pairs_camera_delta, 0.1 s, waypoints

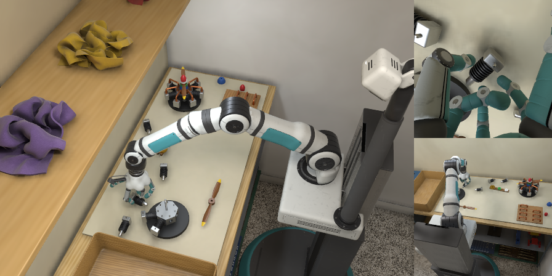R -278 237 1722, -7 73 68, 63 -50 60, 49, tips 0 -32 146, 112 -36 129, 19 26 147, -19 26 146, 20 7 93. Base. Camera 1487, 0 -67 -74

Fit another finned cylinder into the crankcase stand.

position x=-4 y=+3 z=+6 rotation rx=+0.6 ry=-0.6 rz=-4.6 grip=-1 thumb thumb_x=+0 thumb_y=+0 thumb_z=+0 index index_x=+0 index_y=+0 index_z=+0 middle middle_x=-1 middle_y=-1 middle_z=+0 ring ring_x=+0 ring_y=+0 ring_z=+0 little little_x=+0 little_y=+0 little_z=+0 | base forward=+0 left=+0 turn_left=+0.0
